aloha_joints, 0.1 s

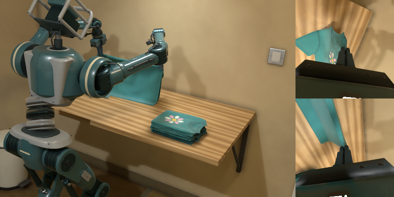R joints 107 28 -97 60 -87 83 -58, 648 -218 1016, 31 0 -95, 95 -1 31, 3. L joints 113 26 -111 59 -76 77 -59, 649 220 1014, 30 1 -95, 95 1 30, 4. Torso joints 311. Base. Camera -1128 -1087 1544, 83 44 -35, 49 -87 7
[1.978, 0.456, -1.941, 1.025, -1.327, 1.346, -1.038, 0.03, 1.865, 0.486, -1.691, 1.038, -1.523, 1.452, -1.009, 0.03, 0.311, 0.000, 0.000, 0.000]

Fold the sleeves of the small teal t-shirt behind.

[1.969, 0.463, -1.940, 1.040, -1.337, 1.335, -1.027, 0.01, 1.856, 0.494, -1.692, 1.055, -1.531, 1.441, -0.999, 0.01, 0.337, 0.000, 0.000, 0.000]
